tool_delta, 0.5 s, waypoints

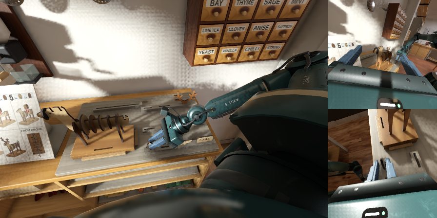R -44 470 301, -76 64 -13, -17 0 99, 20. L -490 261 173, 69 -10 72, 72 -1 -69, 110. Base. Head -40 44. Camera 540, 0 69 72, 100 0 0

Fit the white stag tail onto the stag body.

R496500503501499501500 L500500500 B500500500
